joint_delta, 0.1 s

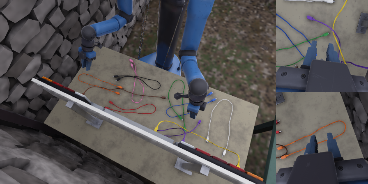R joints 1 0 119 1 -87 -1, 530 -219 155, 53 0 -85, 0 -100 0, 26. L joints 31 9 119 -10 -113 61, 422 464 183, 13 26 -96, 98 10 16, 26. Torso joints 683. Base. Camera 743 393 1042, -27 -26 -93, -59 81 -5

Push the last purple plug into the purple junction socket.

R500500500499500500500 L544510433494504633500 B500500500
